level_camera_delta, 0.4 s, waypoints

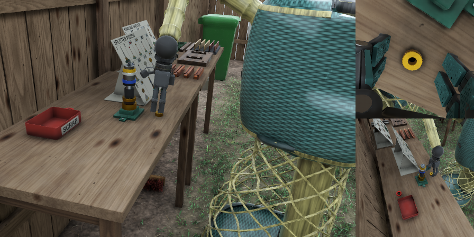R -52 459 1174, -10 99 0, -1 0 100, 76. Base. Camera 1304, 2 40 92, 100 -6 0

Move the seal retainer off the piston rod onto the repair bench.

R460460500500500553500 B500500500
